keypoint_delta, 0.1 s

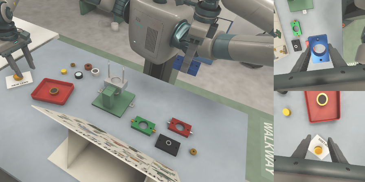R -448 556 602, 1 100 0, -44 0 -90, 56. L 214 376 498, 0 100 0, 44 0 90, 55. Camera 1495, 7 73 68, 100 -9 0

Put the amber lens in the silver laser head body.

R445510523498499501498499501 L500500500496499491504499509
